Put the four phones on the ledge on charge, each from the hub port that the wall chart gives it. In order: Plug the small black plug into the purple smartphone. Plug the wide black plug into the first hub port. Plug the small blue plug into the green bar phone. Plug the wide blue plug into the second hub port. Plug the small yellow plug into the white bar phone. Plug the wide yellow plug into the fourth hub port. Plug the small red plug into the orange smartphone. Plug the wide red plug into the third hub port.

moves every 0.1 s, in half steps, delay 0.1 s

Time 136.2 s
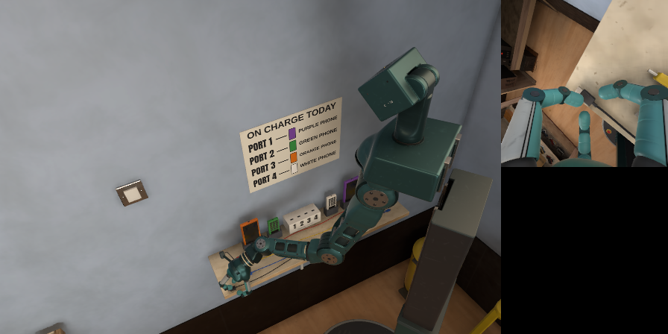C541 R442824436461591483583542537032t500489632i527516635m473516636e537759430

Rt500496501m505497500
Ri505503503
Rt500499500i504502504
hold
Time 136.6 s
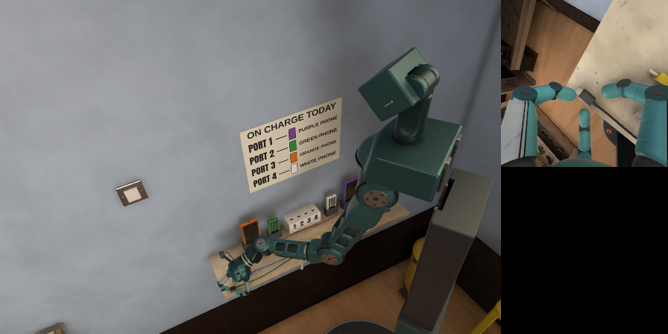C541 R442824436461591484583542537040t500476636i531518635m478513636e537759430

Ri503502504
Ri503502504
Ri502501504
hold
R500504500i498499502m502499500
R502486499t500503500i492495500m503498500
R506460501t500499500i496498499m501499499
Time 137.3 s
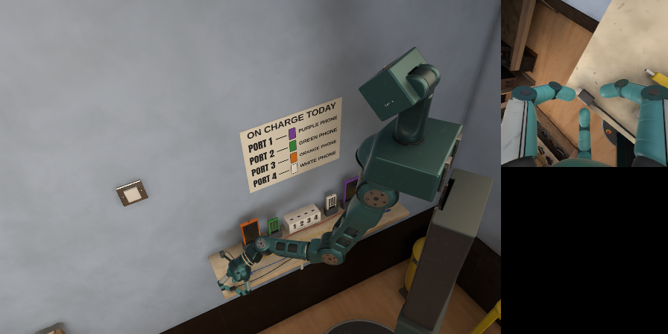C541 R442823437461591484583542537038t500476636i529517637m479512636e538759430

R511432510504498499500t500504497i491495494m508495495
R524420518512494500500t500512493i484491488m517490488
R537432535524488496500t500502501i497498501m499500502
R549460549538482492500i500500504
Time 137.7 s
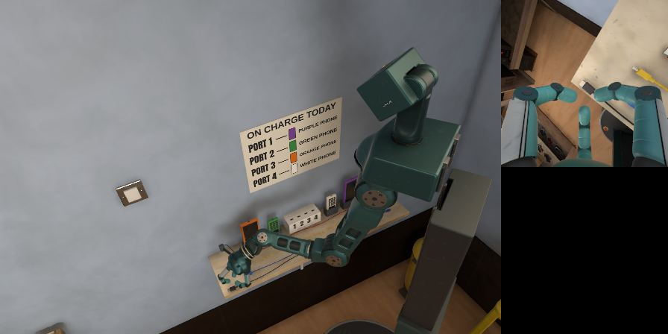C541 R444811439462592487582540540019t500482633i518510632m488507631e542760429

R553482556546478489500t500494504i504502506
R554494558546476489500
R557500558543476486500
R560504559544476483500
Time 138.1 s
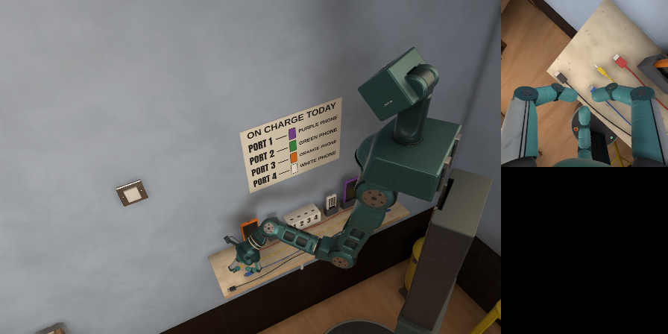C541 R454806449467594506578523559025t500479636i518511636m482510636e547762428

R563504560543476482500
R564506558541476478500
R565506560540476477500
R569508558537474473500
